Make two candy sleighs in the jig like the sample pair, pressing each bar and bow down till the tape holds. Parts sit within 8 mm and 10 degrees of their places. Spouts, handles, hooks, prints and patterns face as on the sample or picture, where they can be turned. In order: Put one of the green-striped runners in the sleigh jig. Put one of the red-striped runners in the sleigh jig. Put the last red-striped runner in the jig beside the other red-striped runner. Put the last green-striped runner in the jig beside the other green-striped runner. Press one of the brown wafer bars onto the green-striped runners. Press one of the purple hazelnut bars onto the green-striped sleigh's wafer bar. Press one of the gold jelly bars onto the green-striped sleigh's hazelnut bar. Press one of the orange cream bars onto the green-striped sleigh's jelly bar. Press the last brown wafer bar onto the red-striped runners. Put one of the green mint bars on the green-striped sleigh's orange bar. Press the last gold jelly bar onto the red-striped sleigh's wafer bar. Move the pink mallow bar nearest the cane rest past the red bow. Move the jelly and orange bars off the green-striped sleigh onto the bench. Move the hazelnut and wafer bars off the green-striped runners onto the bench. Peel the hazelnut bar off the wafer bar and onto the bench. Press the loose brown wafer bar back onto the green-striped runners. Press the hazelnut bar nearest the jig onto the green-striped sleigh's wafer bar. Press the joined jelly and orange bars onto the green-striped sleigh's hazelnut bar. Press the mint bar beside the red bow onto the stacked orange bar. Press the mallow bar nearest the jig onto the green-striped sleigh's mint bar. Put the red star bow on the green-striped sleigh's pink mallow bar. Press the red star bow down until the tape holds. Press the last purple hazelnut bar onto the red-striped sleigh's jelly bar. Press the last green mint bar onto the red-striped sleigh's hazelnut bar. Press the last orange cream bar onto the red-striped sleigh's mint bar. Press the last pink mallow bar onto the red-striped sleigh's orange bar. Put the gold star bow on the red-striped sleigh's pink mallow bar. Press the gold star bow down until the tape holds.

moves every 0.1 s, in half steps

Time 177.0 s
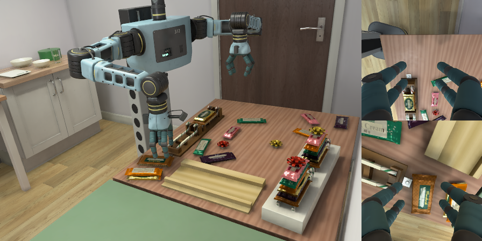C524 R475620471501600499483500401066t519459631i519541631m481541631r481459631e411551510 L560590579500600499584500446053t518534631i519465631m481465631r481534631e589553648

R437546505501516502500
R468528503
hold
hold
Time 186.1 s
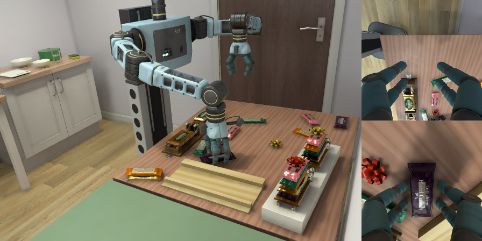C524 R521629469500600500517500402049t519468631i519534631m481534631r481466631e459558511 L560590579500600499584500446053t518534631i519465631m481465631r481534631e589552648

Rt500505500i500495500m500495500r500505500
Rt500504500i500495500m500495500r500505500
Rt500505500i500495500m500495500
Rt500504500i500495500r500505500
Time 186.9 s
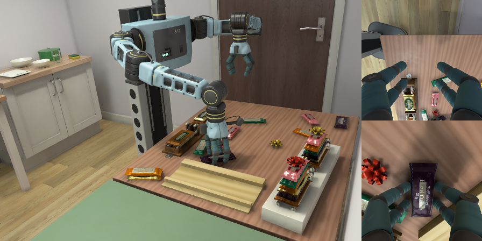C524 R521629469500600500517500402040t519474631i519530631m481529631r481470631e459558511 L561590579500600499584500446053t519534631i519465631m481465631r481534631e589553648

R498502501m500487497r500513498
R497492502t500510498i500485497m500487497
R495466503500498500500
R488438511500490500500
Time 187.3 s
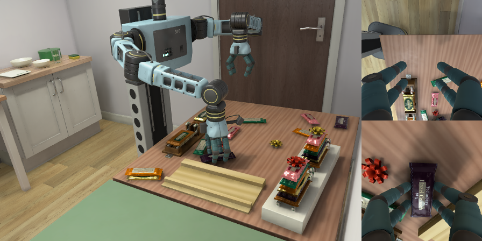C524 R521627469500600500518500402038t519474631i519528631m481527630r481472631e458557511 L561590578500600500584500446053t518534631i519465631m481465631r481534631e589553648

R464420536500470500500t500509498
R434422562500448500500
R410438584500430500500
R398456595501418502500
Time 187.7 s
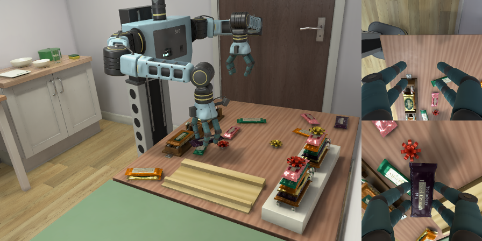C524 R513616477501600499541499409038t519474631i519528631m481527630r481472631e442551507 L561590579500600499584500446053t518534631i519465631m481465631r481534631e589553648

R394472600501414502500
R396484599502418503500
R409496587502432503500
R428506568502450503500
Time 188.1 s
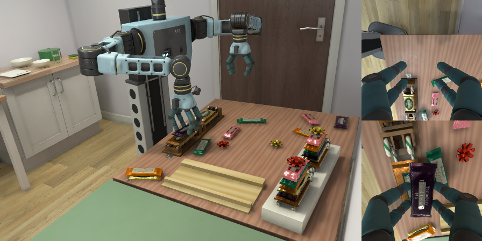C524 R495612494501600499579499439038t519474631i519528631m481527630r481472631e422549508 L560590579500600499584500446053t518534631i519465631m481465631r481534631e589553648

R455508544e460496509 Le500500497
R477506523503486500500
hold
hold
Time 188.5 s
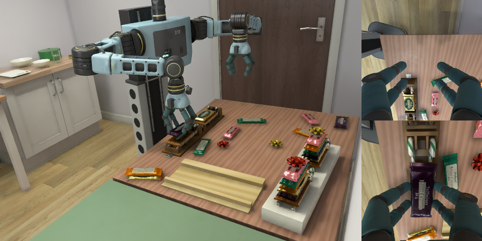C524 R491613498501600500585499447038t519474631i519528631m481527630r481472631e416549509 L561590578500600499584500446053t518534631i519465631m481465631r481534631e589553648

R498500501501500502500
hold
hold
hold
R497512500500494500500
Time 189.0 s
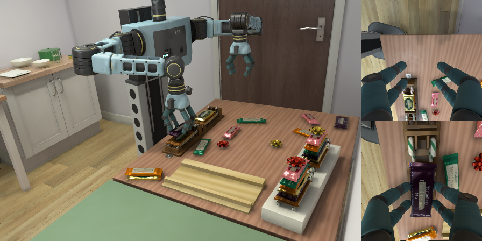C524 R491614498500600500585500447038t519474631i519528631m481527630r481472631e416549509 L560590579500600499584500446053t518534631i519465631m481465631r481534631e589552648

R496524498500490500500
R496530498
R499524498
R501518502
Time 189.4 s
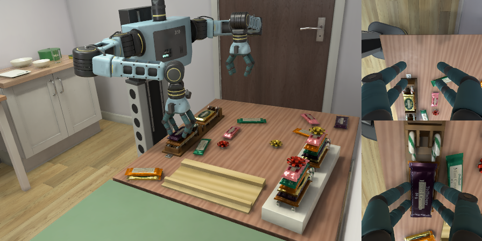C524 R491618497500600500587500450038t519474631i519528631m481527630r481472631e416550509 L560590579500600499584500446053t518534631i519465631m481465631r481534631e589552648

R500514503
hold
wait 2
Rt500507499i500490498m500492499r500507499
Rt500502500i500497500m500497500r500502500
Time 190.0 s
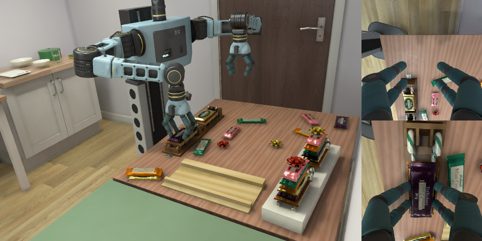C524 R491619497500600500587500450038t519474631i519529631m481527631r481472631e417550509 L560590579500600499584500446053t518534631i519465631m481465631r481534631e589552648

R500502503t500499500i500501500m500501500r500499500
Rt500497500i500503500m500503500r500497500
Rt500495500i500505500m500505500r500495500
Rt500493500i500506500m500506500r500494500
Rt500495500r500497500
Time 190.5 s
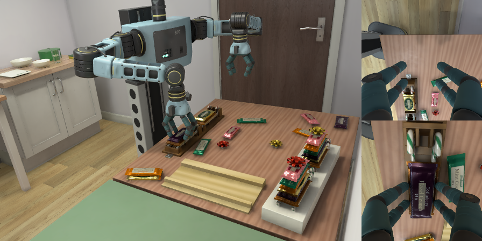C524 R491620497500600500587500450045t519470631i519532631m481530631r481469631e417551509 L561590579500600499584500446053t518534631i519465631m481465631r481534631e589553648

Ri500502500m500502500
R498498501i500499500
hold
R498496501
R498492501
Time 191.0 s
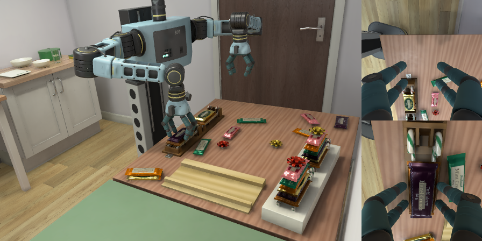C524 R491619497500600500587500450051t519466631i519534631m481534631r481467631e417550509 L560590579500600499584500446053t518534631i519465631m481465631r481534631e589552648

R497484500
R492470489499504498500
R480456472500512500500
R458456437500534500500
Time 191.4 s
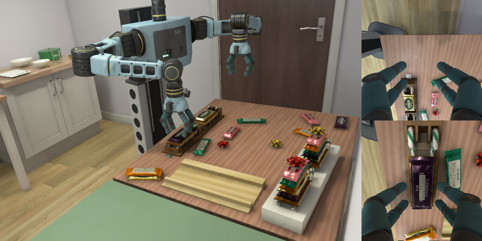C524 R489614494500600500585500447051t519466631i519534631m481534631r481467631e415550509 L561590579500600499584500446053t518534631i519465631m481465631r481534631e589552648

R437464405500558500500
R425472384500578500500
R420478378498588501500
R420486378498592501500e491492504
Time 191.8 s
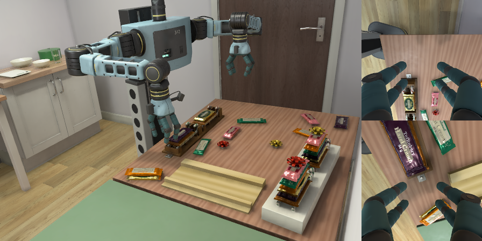C524 R477610476500600501555500416051t519466631i519534631m481534631r481467631e410549511 L560590578500600499584500446053t518534631i519465631m481465631r481534631e589553648

R421498379498594501500
R424520382498592501500
R427544390498588501500
R444562415497570502500
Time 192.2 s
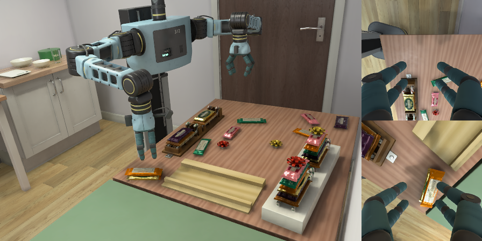C524 R464614456500600501506501400051t519466631i519534631m481534631r481467631e411549511 L560590579500600499584500446053t518534631i519465631m481465631r481534631e589552648

R463566445497552502500
R481548474496530501500
hold
R498506501497504500500
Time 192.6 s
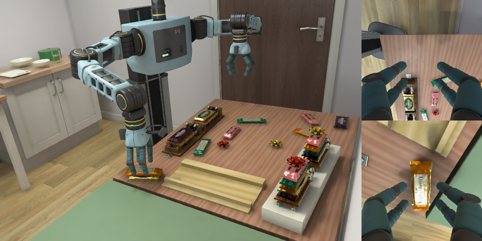C524 R461621451500600500488500401051t519466631i519534631m481534631r481467631e413552510 L560590578500600499584500446053t518534631i519465631m481465631r481534631e589552648

R500500503
hold
hold
R502508503t500502500i500497500m500498500r500503500
R503518505500502500500t500505499i500492499m500492499r500508499
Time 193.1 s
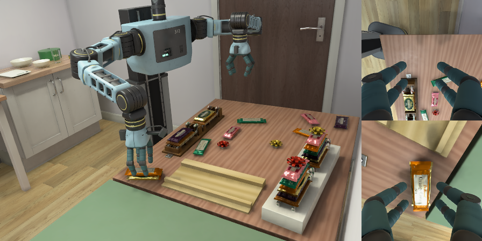C524 R461622451500600500488500401050t519467631i519533631m481533631r481467631e413552510 L560590578500600499584500446053t518534631i519465631m481465631r481534631e589552648

R503524505t500501500i500498500m500498500r500502500
R503524505t500505499i500493499m500493499r500507499
R502518503t500500501i500501501m500501501r500499501
R500512503i500501500
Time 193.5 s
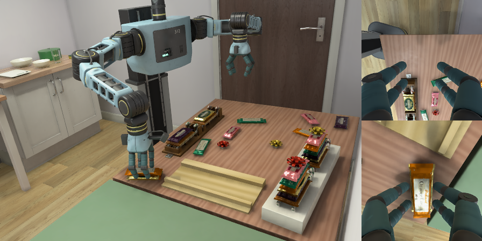C524 R462626451500600500487500401042t519471631i519528631m481528631r481472631e414553509 L560590578500600499584500446053t518534631i519465631m481465631r481534631e589552648

R500506503
Rm500501500
hold
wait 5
Rt500506500i500495500m500495500r500506500
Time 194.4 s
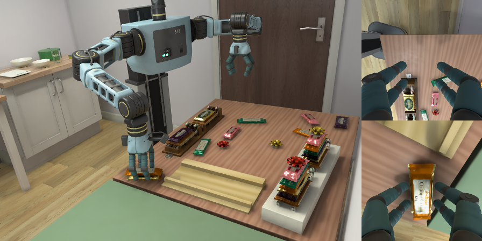C524 R462627451500600500487500401044t519470632i519530631m481530631r481470631e415553509 L560590578500600499584500446053t518534631i519465631m481465631r481534631e589552648

hold
Rt500506500
Rt500506500i500495500m500495500r500506500
Rt500506500i500495500m500495500r500506500
Rt500502499i500499500m500499500r500502499
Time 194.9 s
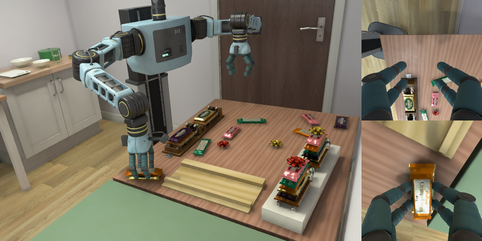C524 R462627451500600500487500401032t519477632i519525631m481525631r481476632e415553509 L560590579500600499584500446053t518534631i519465631m481465631r481534631e589552648

Rt500504498i500494498m500494498r500506498
R501498502t500507497i500489497m500489497r500511496
Rt500509497i500485495m500485495r500514495
Ri500486496m500486496
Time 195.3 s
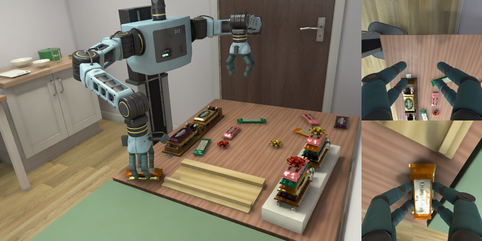C524 R462627451500600500487500401030t519478631i519524631m481524631r481478631e415553509 L560590578500600500584500446053t518534631i519465631m481465631r481534631e589552648

R501494504r500513496
R500492503
R500486503
R500478503
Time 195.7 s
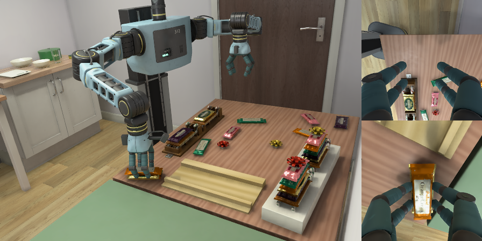C524 R462626451500600500487500401030t519478631i519524631m481524631r481478631e415553509 L560590578500600499584500446053t518534631i519465631m481465631r481534631e589552648

R500478503
hold
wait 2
R501496504
hold
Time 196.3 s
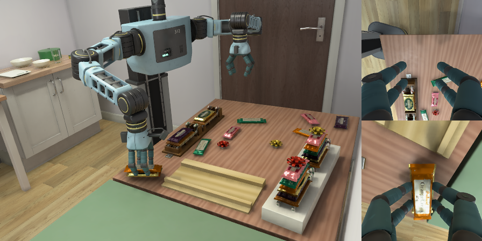C524 R462624451500600500487500401030t519478631i519524631m481524631r481478631e414553510 L560590578500600500584500446053t518534631i519465631m481465631r481534631e589552648

hold
R503468508500496500500
R511442519500486500500
R530428550499466498500
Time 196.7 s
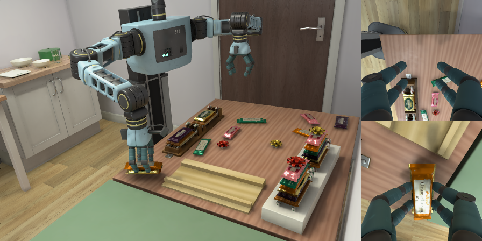C524 R462620452500600500490500401030t519478631i519524631m481524631r481478631e413551510 L560590578500600500584500446053t518534631i519465631m481465631r481534631e589552648

R548432584499444498500
R562446608499426498500
R569460618500414500500
R571472621500408500500e498490501
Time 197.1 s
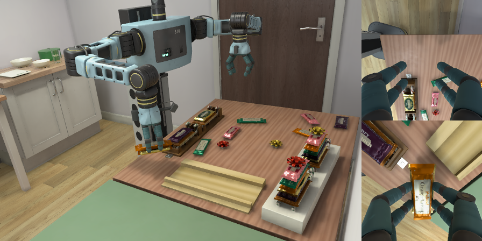C524 R470611464501600499520499402030t519478631i519524631m481524631r481478631e408549512 L560590579500600500584500446053t518534631i519465631m481465631r481534631e589552648

R573480623500408500500e509488499
R574484624499410498500
R572492625499414498500
R563498610500430497500
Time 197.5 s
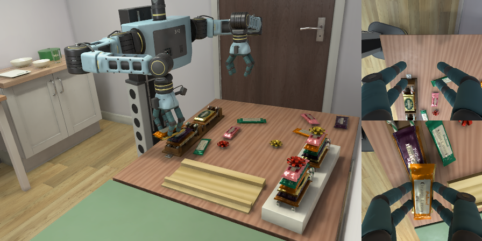C524 R483608484502600498566497425030t519478631i519524631m481524631r481478631e410548511 L560590579500600500584500446053t518534631i519465631m481465631r481534631e589552648

R550506587502448499500
R531508554502470499500
hold
hold
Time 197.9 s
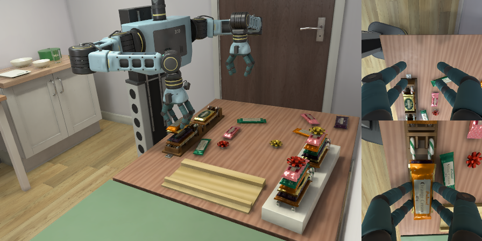C524 R491609497503600499585497447030t519478631i519524631m481524631r481478631e414548510 L561590579500600499584500446053t518534631i519465631m481465631r481534631e589552648

hold
hold
R500512503
R498524501
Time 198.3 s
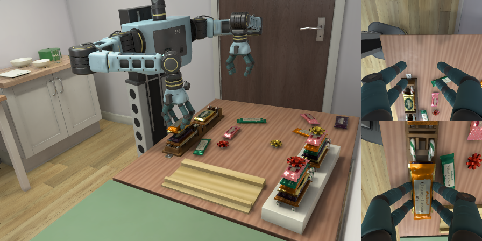C524 R491610498503600499585497448030t519478631i519524631m481524631r481478631e414548510 L560590579500600499584500446053t518534631i519465631m481465631r481534631e589552648

R500528500
R500522500
R500516503
R500512503
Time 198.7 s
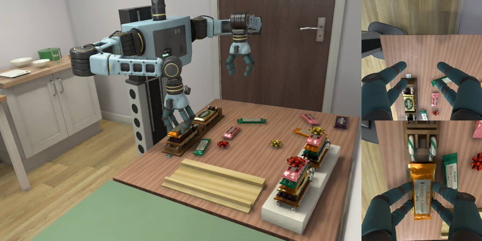C524 R491614497503600499585497448030t519478631i519524631m481524631r481478631e414549510 L560590579500600499584500446053t518534631i519465631m481465631r481534631e589552648

R500508503
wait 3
Rt500504499i500493498m500493498r500506498
Rt500500501i500501500m500501500r500500501
Rt500498500i500502500m500502500r500498500
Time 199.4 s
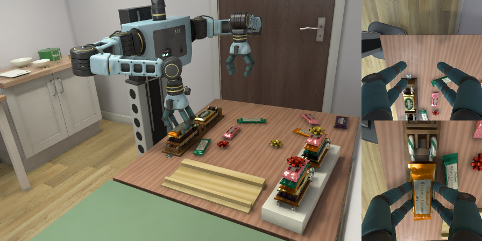C524 R491614497503600499585497448032t519477631i519526631m481525631r481477631e414550509 L560590579500600499584500446053t518534631i519465631m481465631r481534631e589552648

Rt500496500i500504500m500504500r500496500
Rt500496500i500504500m500504500r500496500
hold
Rt500498500r500497500
Rt500498500i500499500m500499500
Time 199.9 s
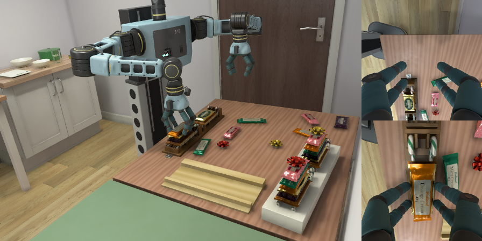C524 R491615497503600499585497448041t519472631i519529631m481529631r481472631e414550509 L560590579500600499584500446053t518534631i519465631m481465631r481534631e589552648

Ri500499500m500499500
Rr500499500
R500496503m500501500
hold
R498492501
R498488501t500499500i500501500
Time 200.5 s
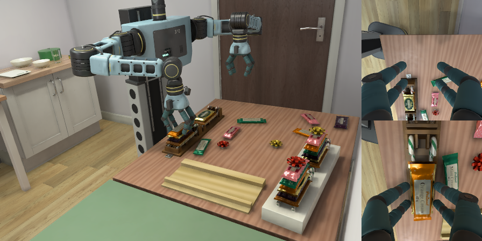C524 R491614497503600499585497448041t519472631i519529631m481529631r481471631e414550509 L560590579500600499584500446053t518534631i519465631m481465631r481534631e589552648

R498476501500504500500r500499500
R501456502500514500500
R508446497501538502500
R520450490503570500500e525478494
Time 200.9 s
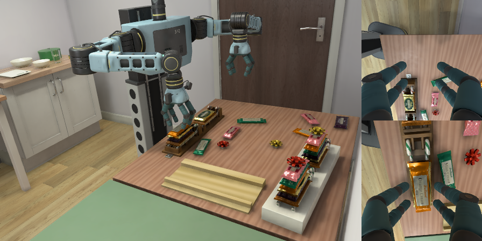C524 R491607497502600499578498438042t519471631i519529631m481530631r481471631e414548510 L560590579500600499584500446053t518534631i519465631m481465631r481534631e589552648

R530466484503596500500e537484491
R537484479503610500500e542492490
R538498481503614500500e545500490
R536510482503614500500e541498493
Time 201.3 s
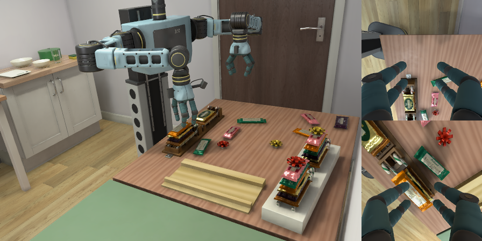C524 R497605494502600500535499406042t519471631i519529631m481530631r481471631e420546508 L561590579500600499584500446053t518534631i519465631m481465631r481534631e589552648

R533514481500614500500
R532518482500614500500
R530520484500616500500
R527526486500616500500
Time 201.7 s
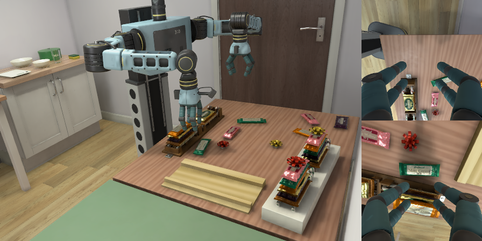C524 R503608490501600500462500407042t519471631i519529631m481530631r481471631e427547507 L560590579500600499584500446053t518534631i519465631m481465631r481534631e589552648

R523528488500616500500
R519532489500614500500
R517534490500614500500
R516538491500614500500
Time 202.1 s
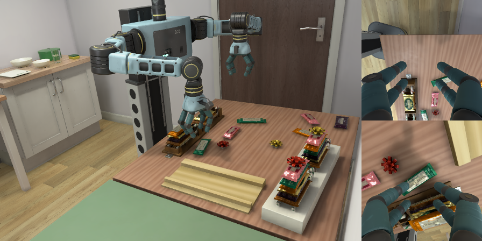C524 R506614488501600500413500450042t519471631i519529631m481530631r481471631e432549506 L560590579500600499584500446053t518534631i519465631m481465631r481534631e589552648

R513542494500616500500e526510499
R511546495500616500500
R508546497500606500500
R506540498500588500500
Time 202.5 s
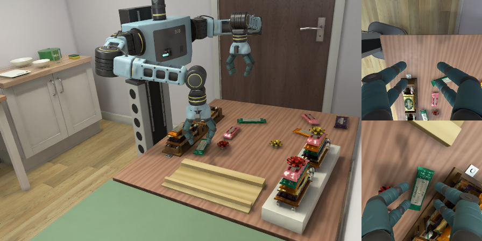C524 R508621487500600500400500506042t519471631i519529631m481530631r481471631e435551506 L561590579500600499584500446053t518534631i519465631m481465631r481534631e589552648

R503530500500560500500
R501516502500534500500
hold
hold
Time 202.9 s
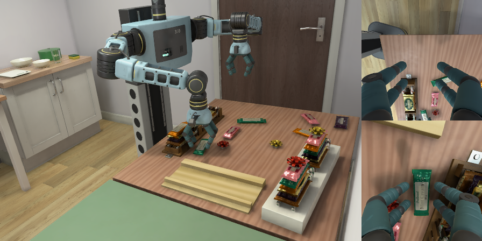C524 R509625487500600500406500533042t519471631i519529631m481530631r481471631e437552506 L560590579500600499584500446053t518534631i519465631m481465631r481534631e589552648

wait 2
R503498498t500495500i500505500m500505500r500495500
R508496494499502498500
R509496496t500495500
R506500498
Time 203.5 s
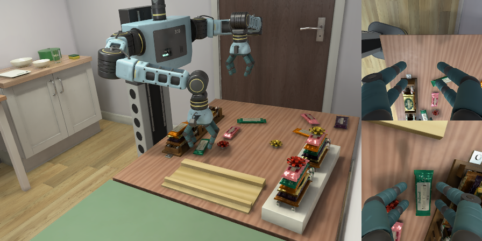C524 R510624486500600500406500533050t519467631i519533631m481533631r481467631e437553506 L560590579500600499584500446053t518534631i519465631m481465631r481534631e589552648

R503508500
R500518500
R498522501
R498520501
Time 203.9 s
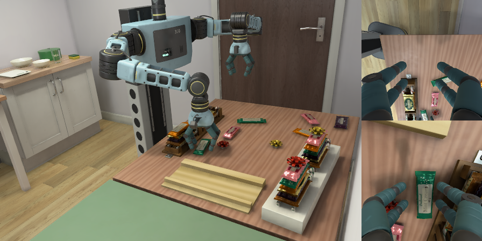C524 R510627486500600500406500534052t519465631i519534631m481534631r481466631e438554507 L560590579500600499584500446053t518534631i519465631m481465631r481534631e589552648

R498512501
R498506501
hold
hold
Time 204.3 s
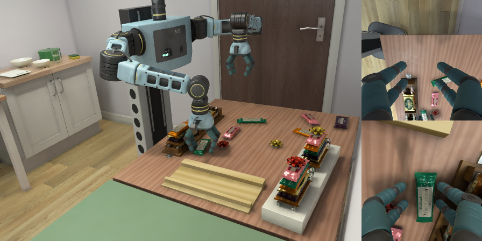C524 R510629485501600500406501534052t519465631i519534631m481534631r481466631e438554507 L561590579500600499584500446053t518534631i519465631m481465631r481534631e589552648

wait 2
R501498502i500499500m500499500r500501500
R504498499t500504500i500494500m500494500r500506500
R507498500t500503500i500498500m500498500r500502500
R507498500t500504500i500495500m500495500r500505500
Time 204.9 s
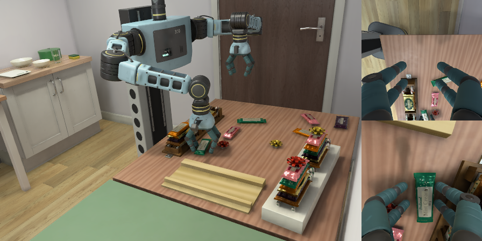C524 R511629485501600500406501534047t519468631i519531631m481531631r481469631e439554507 L560590579500600499584500446053t518534631i519465631m481465631r481534631e589552648

R507498500t500501500i500501500m500501500r500499500
R506498501
Rt500499500m500501500
R501500502
hold
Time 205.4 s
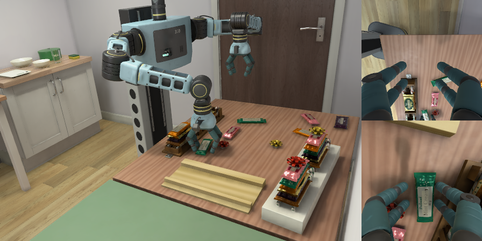C524 R512629485501600500406501534047t519468631i519532631m481532631r481468631e440554507 L561590579500600499584500446053t518534631i519465631m481465631r481534631e589552648

hold
hold
R498498501
hold
hold
R497498500
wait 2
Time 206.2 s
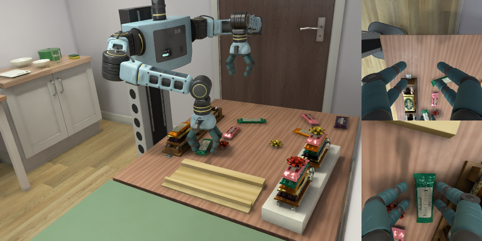C524 R512629485501600500406501534047t519468631i519532631m481532631r481468631e440555507 L561590579500600499584500446053t518534631i519465631m481465631r481534631e589552648

hold
R493502505498498501500t500505500i500495500m500495500r500505500
R490506507
R490506507
R495504506501498502500t500505500i500496500m500495500r500505500
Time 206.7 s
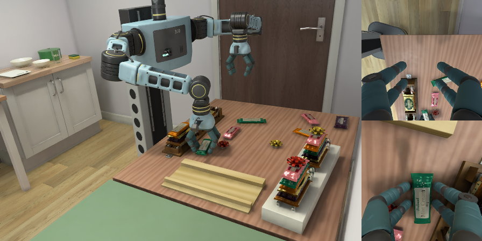C524 R511629485500600499406500533038t519473631i519527631m481527631r481472631e440555507 L560590579500600499584500446053t518534631i519465631m481465631r481534631e589552648

Rt500505500i500496500m500496500r500505500
Ri500496500m500496500
Rt500505500i500496500m500496500r500505500
R497504502t500501500i500499500m500499500r500501500
Rt500504499i500495499m500495499r500506499
Rt500507498i500490497m500490497r500511497
Rt500509497i500487496m500487496r500514496
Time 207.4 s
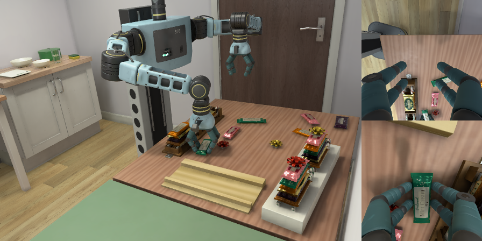C524 R511629486500600500405500532031t519477631i519524631m481523631r481476631e440555507 L561590579500600499584500446053t518534631i519465631m481465631r481534631e589552648

R497502502
R497498502
R498488501
R498460501500502500500
R497424502500504500500
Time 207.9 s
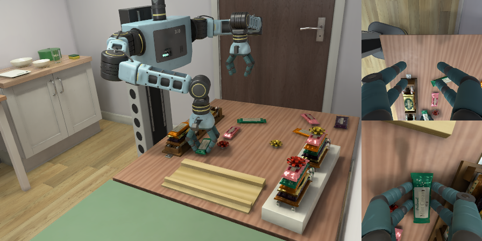C524 R511627485500600500405500532030t519477630i519524630m481523630r481477631e439554507 L561590578500600499584500446053t518534631i519465631m481465631r481534631e589552648

R486384508500512500500
R467362516500520500500
R430378530500528500500e419454504
R395414543500530500500e392468511
